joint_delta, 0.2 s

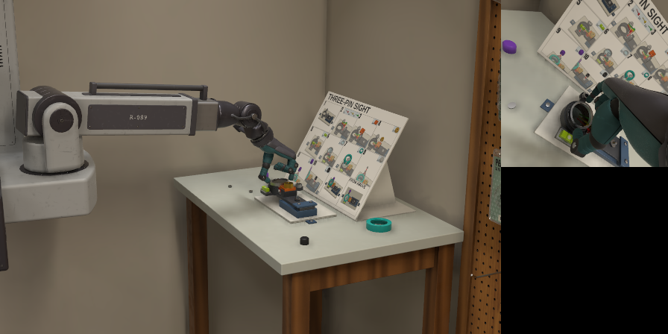R joints -11 83 46 -4 -48 5, 669 124 63, -1 -1 -100, 99 12 -1, 32, tips 14 11 111, 15 84 113, 7 33 74, -8 29 68, -17 31 60. Torso joints 704. Base. Camera -84 -1946 733, 30 91 -28, 95 -31 0

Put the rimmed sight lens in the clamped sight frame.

R500503500500497500502t501499501i500500500m500503509r499502509l499501509 B500500500
